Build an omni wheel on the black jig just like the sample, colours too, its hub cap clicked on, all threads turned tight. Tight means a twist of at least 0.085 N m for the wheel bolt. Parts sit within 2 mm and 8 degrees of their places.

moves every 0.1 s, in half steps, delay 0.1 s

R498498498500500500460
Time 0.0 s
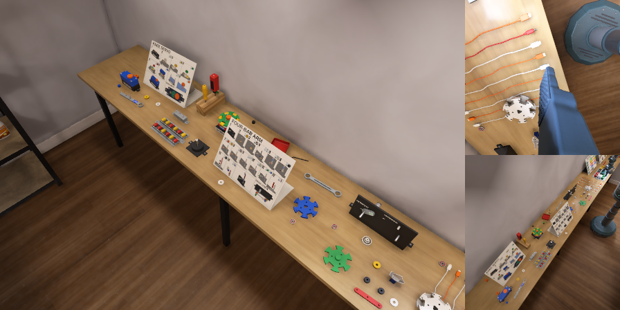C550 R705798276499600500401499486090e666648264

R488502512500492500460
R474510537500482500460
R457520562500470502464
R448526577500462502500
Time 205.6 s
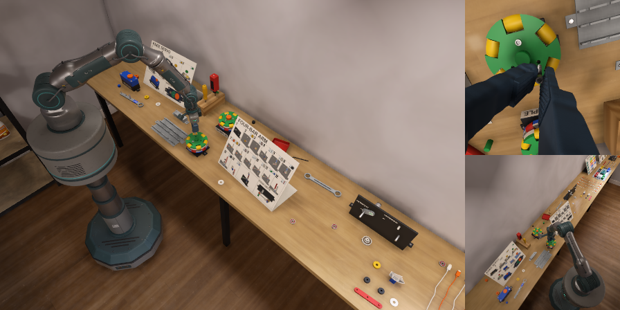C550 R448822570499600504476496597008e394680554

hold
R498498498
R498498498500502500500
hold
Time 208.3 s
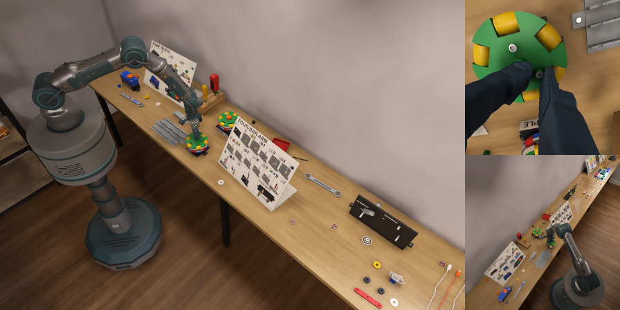C550 R448831570500600503476498597015e397687555

R496504499
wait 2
R479506497494498499492
R467508495486498500500
R467510485488500500500
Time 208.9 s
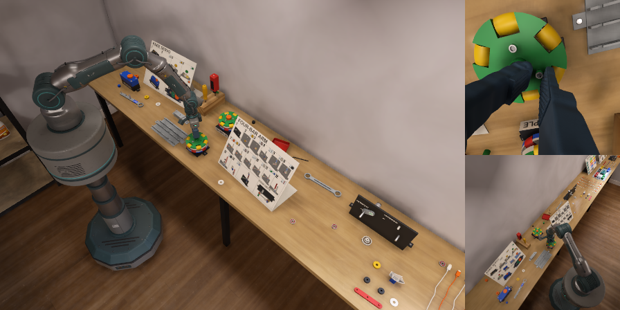C550 R447832570501600499475501597012e396687556

R494502477
R513500478
R528500485
R539500490
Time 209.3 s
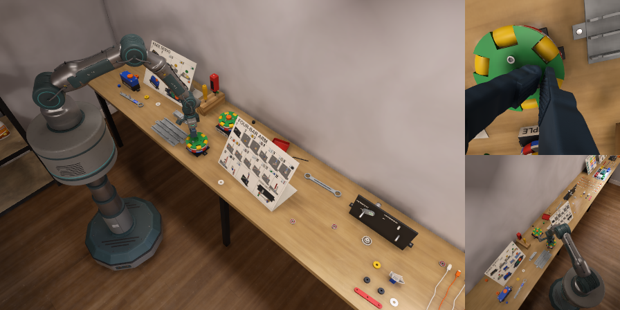C550 R445833569501600496475504597004e396687557

R543500493
R529500501
R506500509498500498500
R476500504
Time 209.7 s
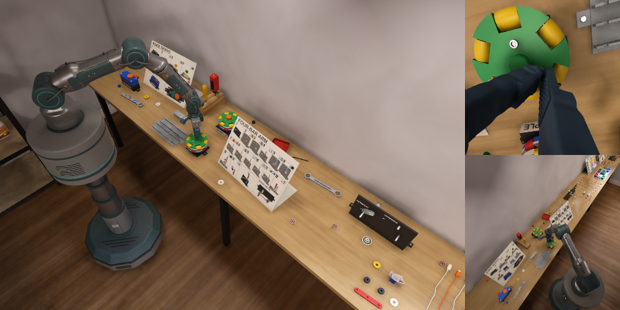C550 R450833571500600496476504597004e397690557

R456500493
R458500480
R481500473
R511500478
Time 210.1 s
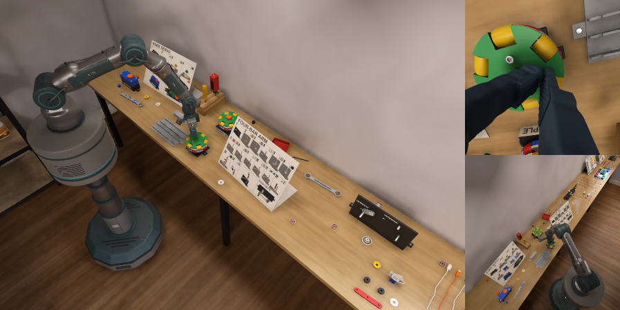C550 R444833569502600496475505597004e396687558

R528500485
R539500490
R546500495
R533500503
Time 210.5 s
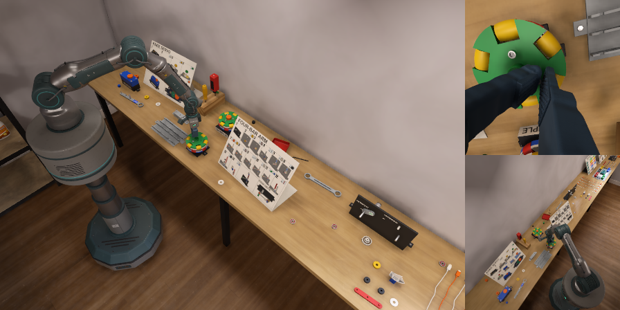C550 R447833570500600496475504597004e397689557

R508500509
R474500502
R452500494
R458500480
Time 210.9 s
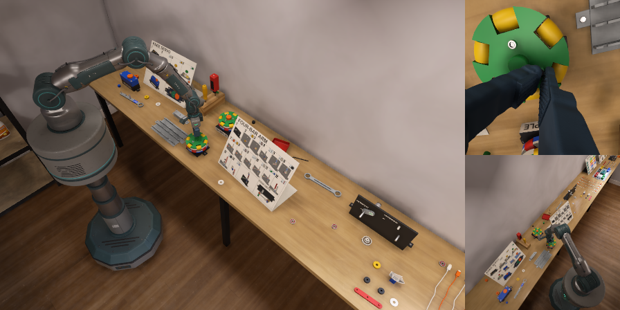C550 R448833570501600496476504597004e397689558

R483500472
R513500478
R528500485
R539500490
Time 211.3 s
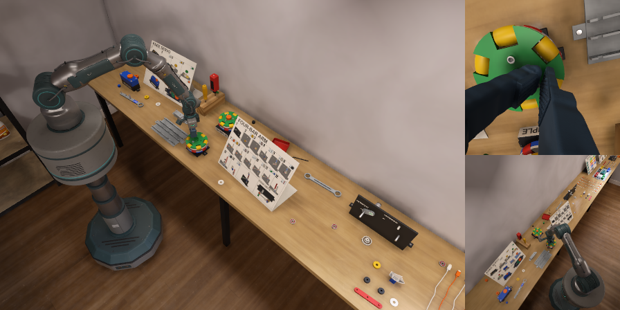C550 R445833569500600496474504597004e396687557

R546500495
R533500503
R509500509
R478500504
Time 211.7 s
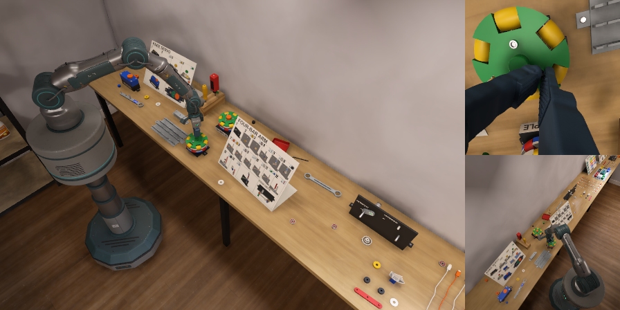C550 R450833571499600496475504597004e397690557

R454500493
R460500480
R483500472
R513500478
